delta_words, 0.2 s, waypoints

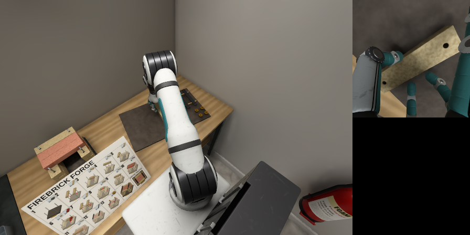R -120 839 741, 11 99 6, -87 12 -48, 57, tips 0 -37 147, 113 -37 129, 21 29 146, -21 30 146, -113 -36 129. Base. Camera 900, 0 80 61, 100 0 0

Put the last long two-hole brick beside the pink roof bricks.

R down 18 open 1t500500500i500500500m500500500r500500500l500500500 B500500500
